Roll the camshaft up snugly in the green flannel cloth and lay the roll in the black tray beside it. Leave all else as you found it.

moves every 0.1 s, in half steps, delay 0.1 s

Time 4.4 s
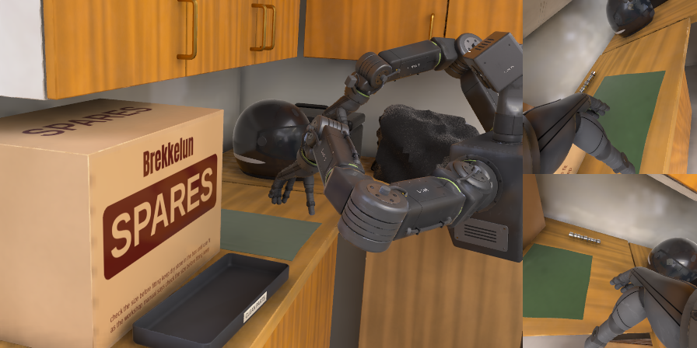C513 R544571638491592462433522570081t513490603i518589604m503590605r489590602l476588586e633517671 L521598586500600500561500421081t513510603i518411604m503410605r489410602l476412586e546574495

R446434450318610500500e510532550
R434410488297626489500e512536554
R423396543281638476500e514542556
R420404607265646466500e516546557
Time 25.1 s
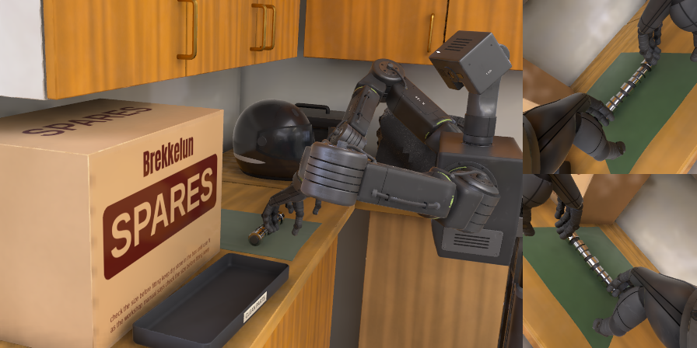C513 R529613625500600500401500513041t513513604i517568605m503567605r490570602l477573591e584536683 L516614588500600500586500448036t513485604i518436605m503437605r490436602l477434592e530558500

R504516500t500499500i501500500m500501500r500495500l500493500 L502516500
R502518500t500507499i500497499m500499500r500497500 L502518500
R502518500t500501500i500497500l500499500 L502518500
R502518500t500505500i500496500l501500500 L504518500
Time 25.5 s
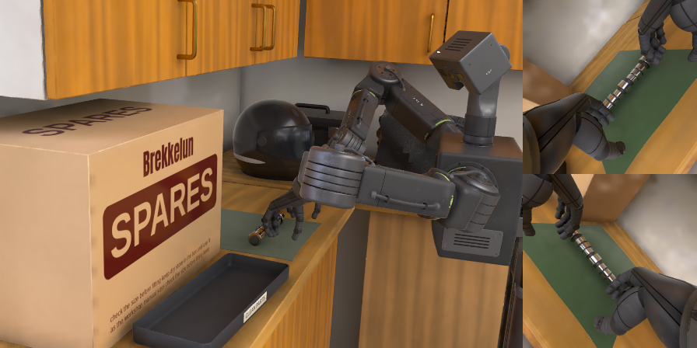C513 R529616625500600500401500513035t513517604i517564605m503565605r490564603l477566592e582538683 L516616588500600500586500448036t513485604i518436605m503437605r490436602l477434592e529560500

R502518498t501514497i500492499m500495499 L504516500
R502516498t500498500i500501500m500499500l500499500 L504516500
R502516500 L502516500
R502516500i500504501m500502501 L502518500500502500500
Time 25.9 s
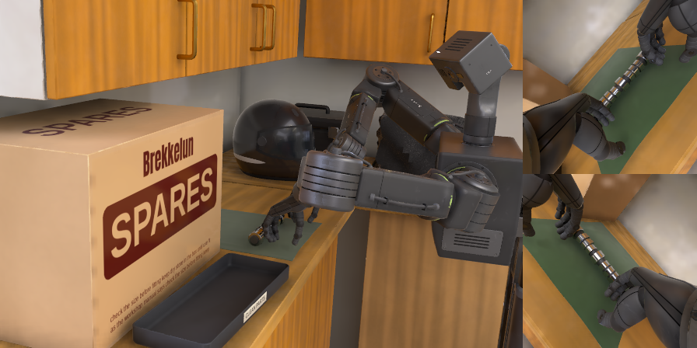C513 R529619624500600500401500513028t513521603i518561605m503562605r490564603l477566592e581539682 L516619588500600500586500448036t513485604i518436605m503437605r490436602l477434592e529561501

R504518500i500501500 L502516500
R504518500 L502516500
R504516500e492506496 L502516498
R502510500 L502512500500500502500
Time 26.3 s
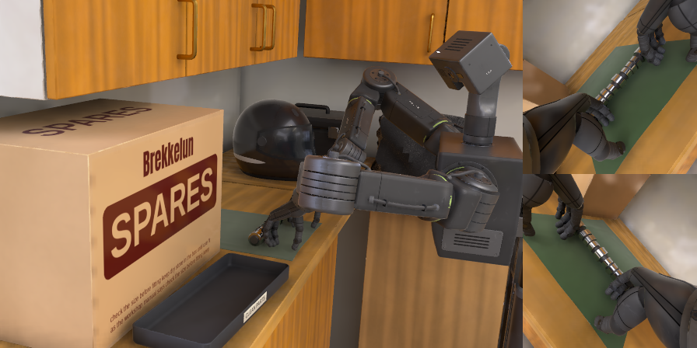C513 R529622624500600500401500513036t513515604i518563605m503564605r490564603l477565592e579541683 L516622588500600500585500448036t513485604i518436605m503437605r490436602l477434592e528563501

hold
hold
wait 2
R500504500t500505500i500496500m500495500r500494500l500495500 L500506500t500496500i500505500m500505500r500505500l500504500
R498504500 L498506500
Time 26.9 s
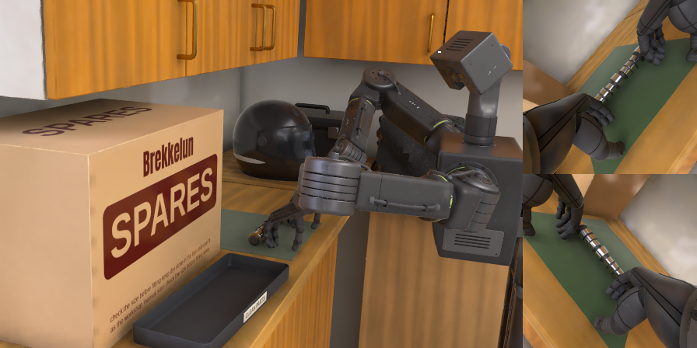C513 R529622624500600500401500513036t513515604i518563605m503564605r490564603l477565592e579541682 L516622588500600500585500448036t513485604i518436605m503437605r490436602l477434592e528563501

R496504502i500496500r500494500l500495500 L496506500i500505500r500505500l500504500
R496504502t500504500i500495500m500495500r500494500l500495500 L496506502t500496500i500506500m500505500r500505500l500505500
R494504502m500495500r500494500l500495500 L494506502t500496500m500505500r500505500
R494504504t500503500i500495500m500495500r500494500l500495500 L494506502t500496500i500506500m500505500r500505500l500505500
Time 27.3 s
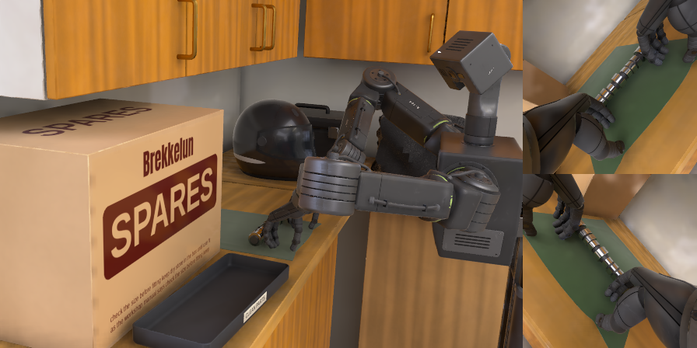C513 R528622625500600500401500513028t513519604i518560605m503560605r490557603l476559592e579541682 L515622588500600500585501448029t513483604i518440606m503442605r490442602l477439592e528563501

R494504504t500503500i500495500m500495500r500494500l500495500 L494506500t500496500i500507500m500505500r500505500l500505500
R496504504t500504500i500495500m500495500r500494500l501495500 L494506500t500495500i500506500m500505500r500505500l500505500
R496504504i500495500m500495500r500494499l501495500 L496506500t500495500i500507499m500505500r500505500l500506500
R496504504t500504500i500495500m500495500r500494499l500495500 L496506500t500495500i499508499m500505500r500505500l500506500
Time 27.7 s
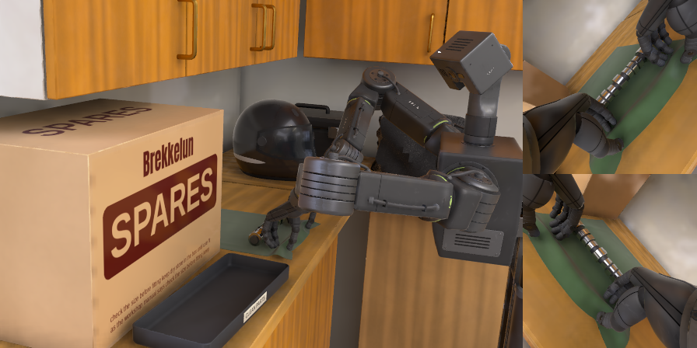C513 R527622625500600500401500513020t513522604i518554605m504554605r490549603l477553592e579542682 L514622589499600501585501447019t513479604i518446606m503448605r490448602l477446592e528564501

R496504504t500504500i500495500m500495500r500494500l500495500 L496504500t500495500m500505500r500505500l500506500
R496504504t500504500i500494500m500495500l500495500 L494504500t500495500i499507500m500505500r500506500l500506500
R496504504t500504500i500494500m500495500r500495500l500495500 L494504500t500495500i500507500m500505500r500506500l500506500e500492506
R496504504t500504500i499493500m500495500l500495500 L494504500t500495500i500507499m500505500r500506500l501506500e500492506
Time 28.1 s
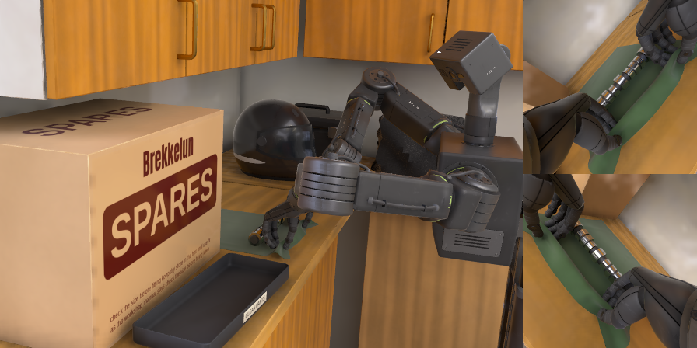C513 R526622625500600500401500513010t513526604i518549606m504548605r490542603l477546592e579542682 L513622589500600500585501448008t513474605i518451606m503454605r490455602l476453592e528564502

Rt500505500i499493499m500495500l500495500 Lt500495500i500508498m500505500r500505500l501505500e500494504
Rt500505500i499492498m500494500 Lt500494500i500507498m500505500
Rt500505500m500494500 Lt500494500
Rt500506500 Lt500496499i499503499m500501499
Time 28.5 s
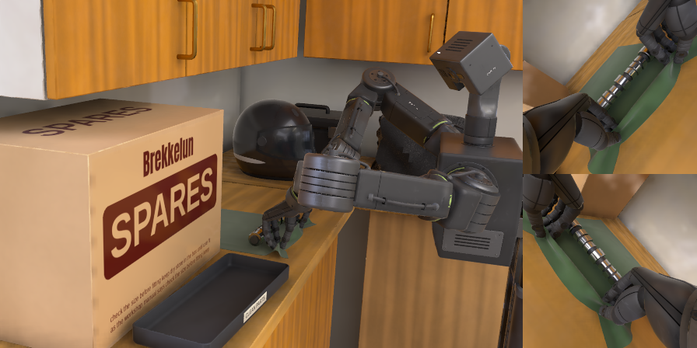C513 R525622626500600500401500513000t513531605i518543606m504542606r490539602l476540592e579542682 L512622589500600500585501448000t513470606i518458605m503460606r489461603l477460592e528562502

Rt500507499m500500499 Lt500490497i499506498m500503498
Rm500497499 Lt501486495i499508497m500504498
Rt500511496i499493497m500495498 Li499508497
R502502502t501513496i499491497 L500502500
R498490502 L496490502
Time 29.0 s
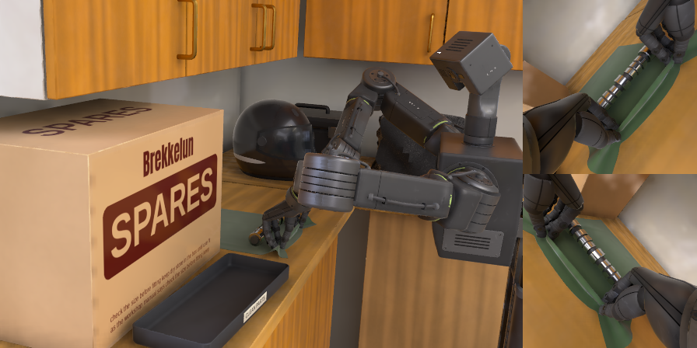C513 R525622626500600500401500513000t513532606i518543606m503541606r490539602l476540592e579542682 L512622589500600500585500448000t513469605i519459605m503461606r489461603l477460592e528562502

R494476504 L492476502
R490462506 L490462504
R490456504e516476499 L490456502
R494466502e512480498 L494468502
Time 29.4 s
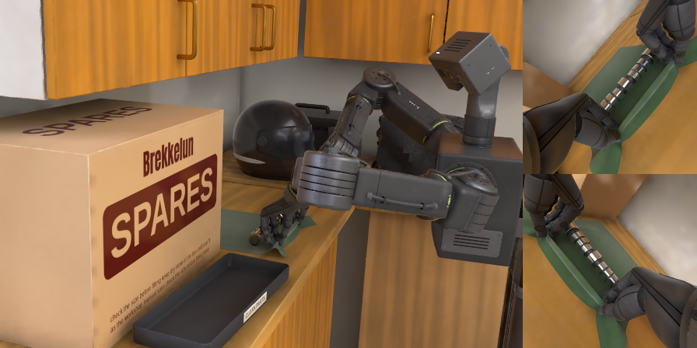C513 R524619626500600500401500513000t513532606i518543606m503540606r490539602l476540592e580541682 L511619590500600500585500448000t513469605i519459605m503461605r489461603l477460592e528561502

hold
Rm501495498
L500496500
R502498502
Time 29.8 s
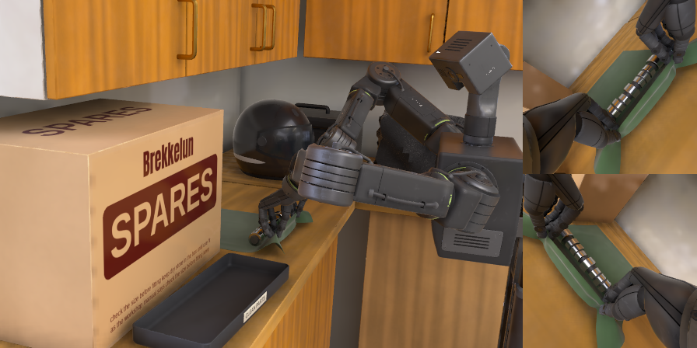C513 R523615626500600500401500513000t513532606i518543606m503540606r490539602l476540592e582538682 L510616590500600500585500448000t513469605i519459605m503461606r489461603l477460592e529559502

hold
hold
hold
R486486506 L486488504
R470476511 L470476511
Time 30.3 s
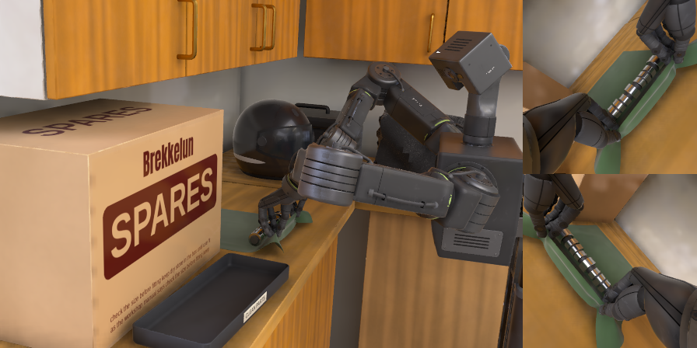C513 R523615627500600500401500513000t513532606i518543606m503540607r490539602l476540592e582538682 L510615590500600500585500448000t513469605i519459605m503461606r489461603l477460592e529559502

R455470518 L455470516
R447474520 L447474520
R443488522e488506494 L443488520
R441500522e482512493 L441500520
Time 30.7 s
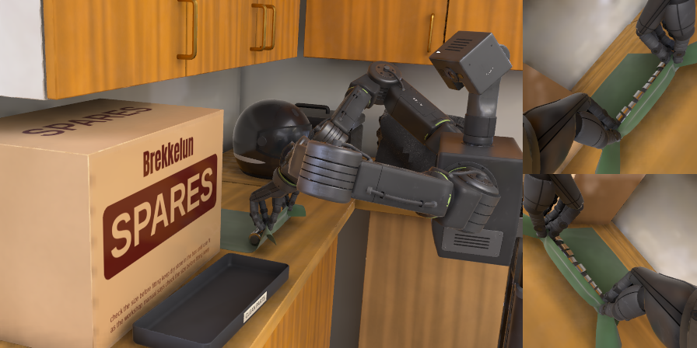C513 R517611629501600500401500513000t513532606i518543606m503540607r490539602l476540592e582538682 L504612592500600500585500448000t513469605i519459605m503461606r489461603l477460592e528558504

R443514522e476516491 L443512520
R447520520 L445520520
R451528520 L451528518
R457534518 L455534516
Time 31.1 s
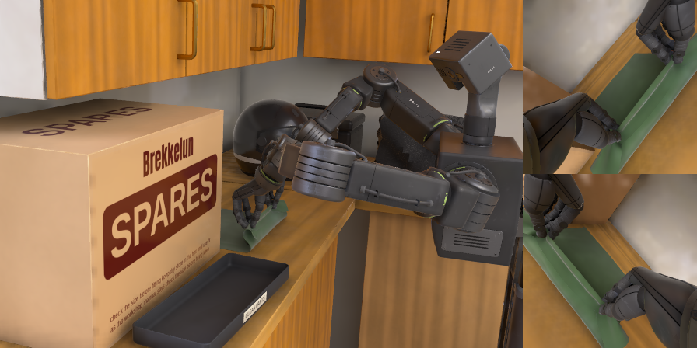C513 R507613632501600500401501513000t513532606i518543606m503539607r490539602l476540592e579540680 L494613596500600500585500448000t513469605i519459605m503461605r489461603l477460592e526559508

R459538517e472542499 L458538513
R463546515e472552505 L460546513
R470536513e480546507 L472540509
hold
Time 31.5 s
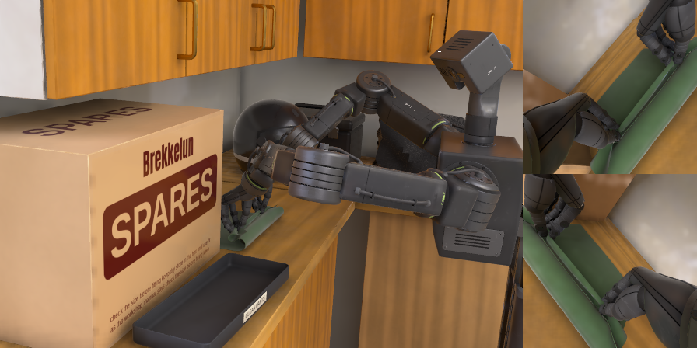C513 R500618635501600500401501513000t513532606i518543606m503540607r490539602l476540592e574545680 L487617598500600500585500448000t513468605i519458605m502461606r489461603l477460592e524562513

hold
hold
hold
hold
